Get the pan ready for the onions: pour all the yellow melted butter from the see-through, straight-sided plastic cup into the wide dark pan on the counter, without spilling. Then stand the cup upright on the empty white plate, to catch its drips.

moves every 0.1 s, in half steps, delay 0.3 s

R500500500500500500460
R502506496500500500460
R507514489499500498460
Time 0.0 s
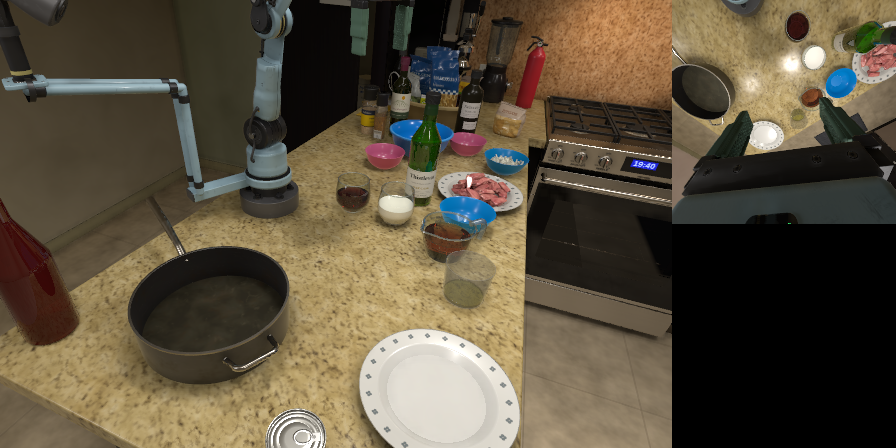C532 R523532451500600500578500563094

R515530477497498497500
R523548462496498495500
R531566447494498492460
R538578436494496490472
R540584432494496490500
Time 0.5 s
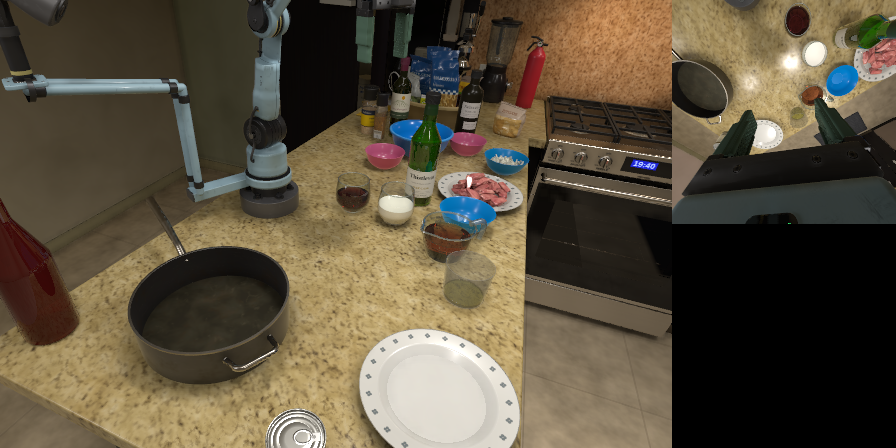C532 R526538447502600499577500563067

R541586431492496491500
R542584433492496491500
R542586433492496491500
R542586433494496490500
R541586434494496490500
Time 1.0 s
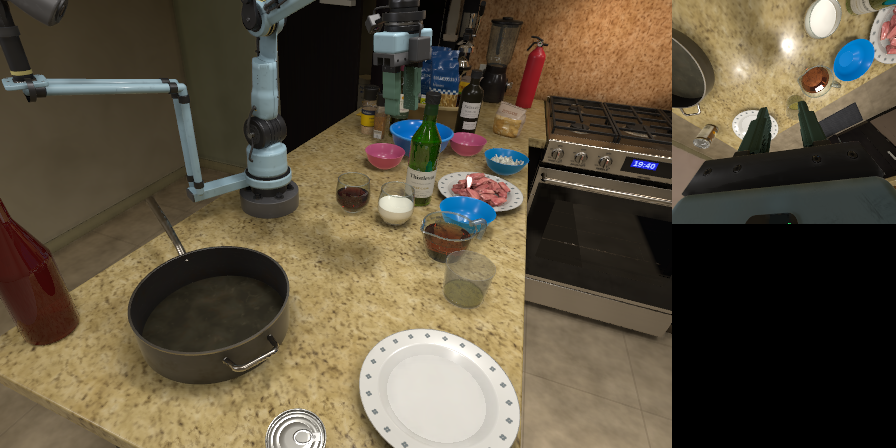C532 R534557432509599494575497566039

R542586435492496488500
R543588437491496489500
R543588440492496491500
R542590441494496490500
R542592441494496490500
